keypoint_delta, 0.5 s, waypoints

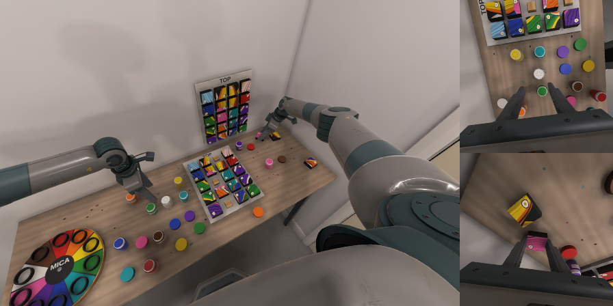R 188 745 758, -35 93 15, -39 0 -92, 49. L -313 641 335, 9 99 5, 47 0 -88, 62. Base. Camera 1585, 0 77 64, 100 0 0

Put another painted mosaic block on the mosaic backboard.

R494466494496500490505501508 L498500500503500501503501501 B500500500
